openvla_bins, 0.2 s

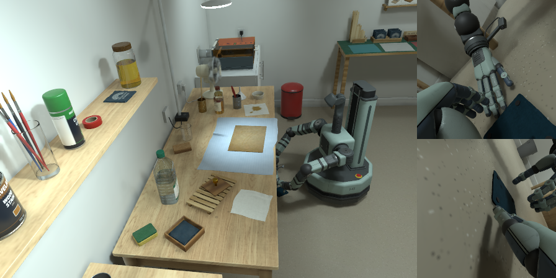R 591 394 2734, -10 88 46, -2 46 -89, 25, tips 46 87 62, 22 121 81, 4 129 85, -15 122 81. L 614 414 2576, 1 67 74, 38 69 -62, 70, tips 13 2 104, 18 -81 105, 3 -80 105, -10 -81 102. Base. Camera 1858, -10 -83 -54

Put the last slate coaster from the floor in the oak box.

128 128 128 128 128 128 75 128 128 128 129 127 129 128 128 129 128 128 128 128 128 128 128 128 128 202 159 102 123 130 113 122 128 111 126 127 120 126 128 128 128
